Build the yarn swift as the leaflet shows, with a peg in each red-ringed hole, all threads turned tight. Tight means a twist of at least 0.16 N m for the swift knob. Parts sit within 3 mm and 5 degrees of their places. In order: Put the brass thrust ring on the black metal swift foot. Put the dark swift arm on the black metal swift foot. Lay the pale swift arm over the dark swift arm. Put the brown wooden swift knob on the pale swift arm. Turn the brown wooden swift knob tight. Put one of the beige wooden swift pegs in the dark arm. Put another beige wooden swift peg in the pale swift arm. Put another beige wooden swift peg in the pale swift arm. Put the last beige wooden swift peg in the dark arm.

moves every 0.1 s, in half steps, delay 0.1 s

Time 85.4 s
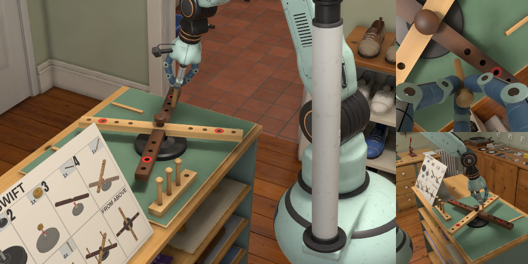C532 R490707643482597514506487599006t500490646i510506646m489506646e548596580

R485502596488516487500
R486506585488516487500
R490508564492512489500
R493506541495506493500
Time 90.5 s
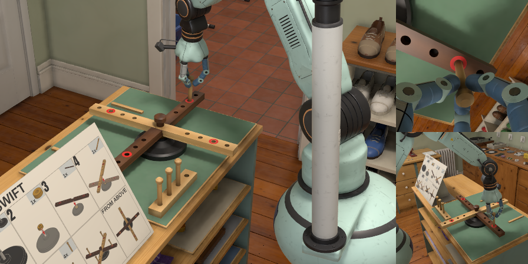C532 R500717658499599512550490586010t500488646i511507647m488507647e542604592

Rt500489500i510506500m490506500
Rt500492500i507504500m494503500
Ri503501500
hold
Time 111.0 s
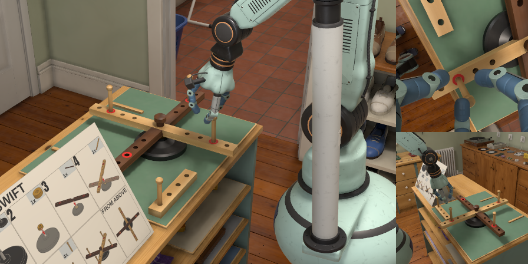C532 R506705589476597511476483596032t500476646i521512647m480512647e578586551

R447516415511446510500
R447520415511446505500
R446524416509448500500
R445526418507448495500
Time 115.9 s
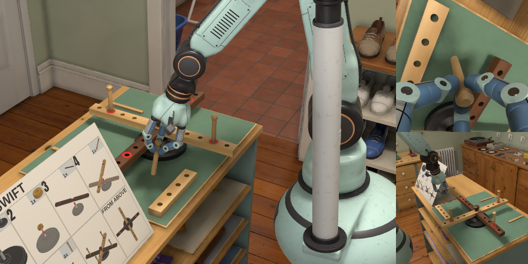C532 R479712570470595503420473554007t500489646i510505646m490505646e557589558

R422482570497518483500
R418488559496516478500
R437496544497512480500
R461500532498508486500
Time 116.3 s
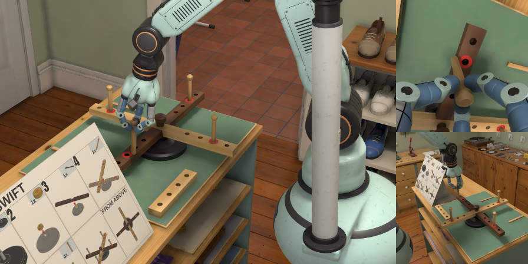C532 R462709586485599503425487565007t500489646i510505646m490505646e540595564

R483500516
hold
R500500500
hold
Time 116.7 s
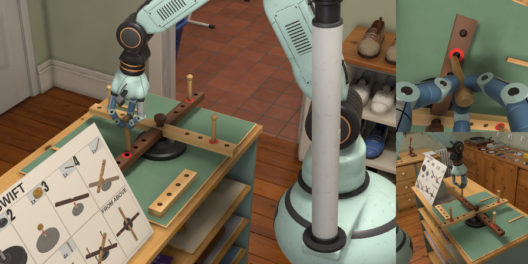C532 R460709588488599503425489566007t500489646i510505646m490505646e537597565

hold
R498508499504500505500
R498516499506500505500
R499518497504500505500
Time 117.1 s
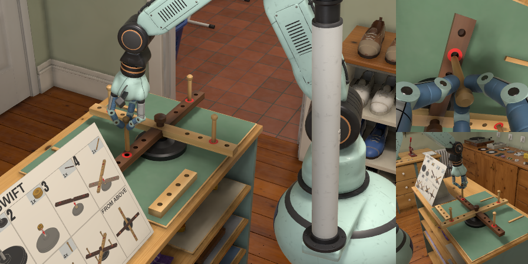C532 R459710588486599505426486565007t500489646i510505646m490505646e537597565

R498516499
R500516500
R502518501
R500520500
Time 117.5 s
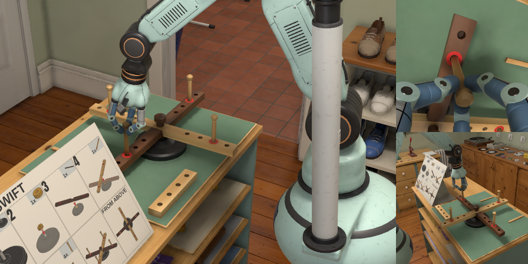C532 R459714588485599507426484565007t500489646i510505646m490505646e536598565

R500520500
R500512500
R500504500
hold
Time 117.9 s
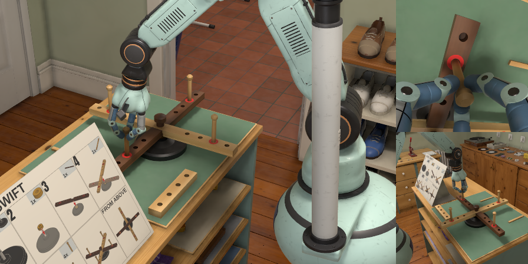C532 R459717588485599507426484565007t500489646i510505646m490505646e534599566

hold
Rt500505498i493495496m508496496
Rt500501500i499500500m501500500
Rt500498500i502501500m498501500
Rt500496500i503502500m496502500
Rt500489499i509505499m490505499
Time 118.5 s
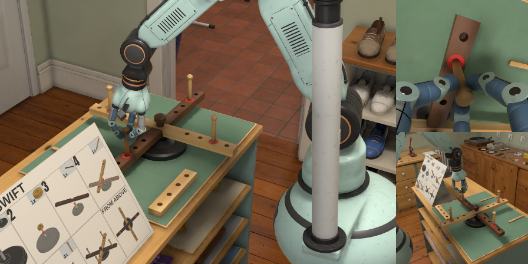C532 R459717588485599507426484565012t500486646i512507647m488507646e534599566

Rt500489500i509506500m491506500
Rt500493500i507504500m494504500
Rt500498501
R500490500
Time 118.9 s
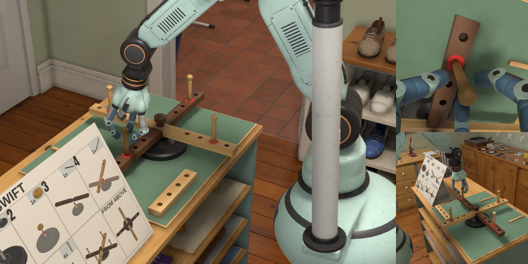C532 R459717588485599507426484565031t500476646i520512646m480512646e534599566

R500472500
R503450499499500502500t500488500i511506500m489507500
R507432499500500504500t500486500i512507500m488507500
R516420495503500508500m490506500
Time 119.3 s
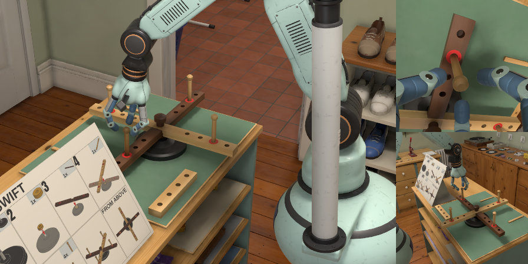C532 R459709588484598506426483565044t500469647i526515646m475515646e537597565

R530418490503500513500
R542426488503500513500
R552442486503500513500
R550462485502500510500
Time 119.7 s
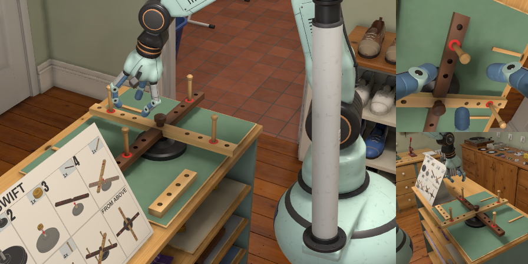C532 R468691585474596509428474565060t500462647i533519646m468519646e558588559

R538480488501500507500
R523494494
R510500498
hold
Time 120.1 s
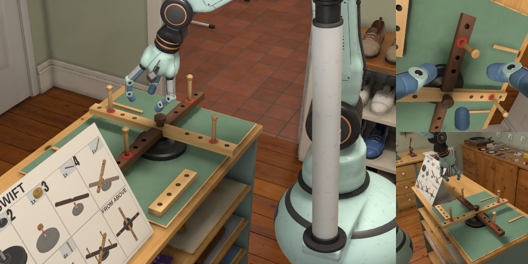C532 R474688583470595509429472564060t500462647i533519646m467519646e566587557

R498500499
hold
hold
hold
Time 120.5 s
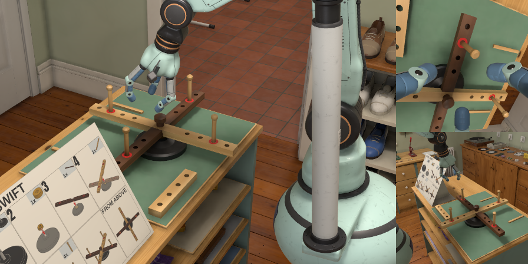C532 R474688583471595509429472565060t500462647i533519646m467519646e566587557

hold
hold
hold
hold
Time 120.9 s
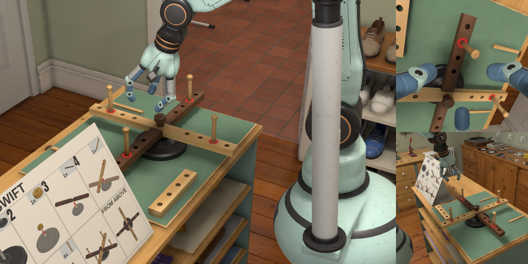C532 R473688583471595509429472565060t500462647i533519646m467519646e566587557

hold
hold
hold
hold
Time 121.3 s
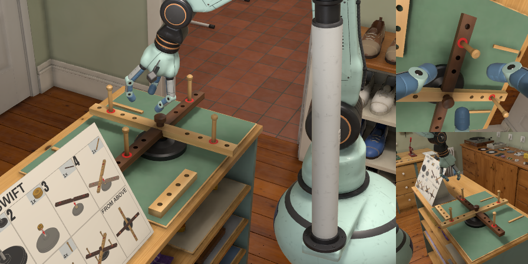C532 R473688583471595509429472565060t500462647i533519646m467519646e566587557

hold
hold
hold
hold
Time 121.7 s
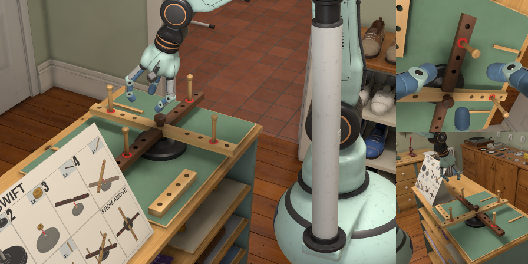C532 R473688583471595509429472565060t500462647i533519646m467519646e566587557

hold
hold
hold
hold
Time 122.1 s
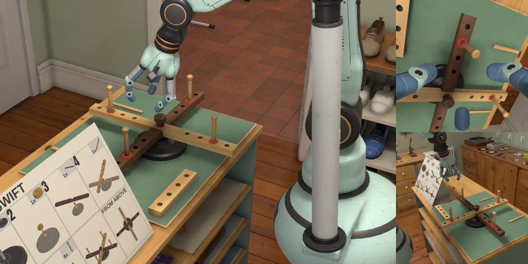C532 R473688583471595509429472565060t500462647i533519646m467519646e566587557

hold
hold
hold
hold
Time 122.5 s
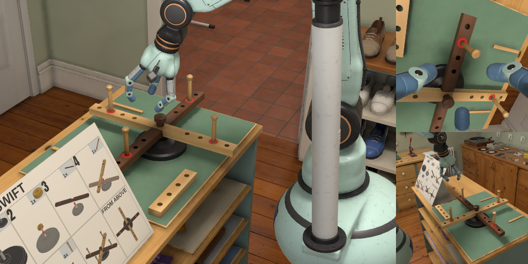C532 R473688583471595509429472565060t500462647i533519646m467519646e566587557

done
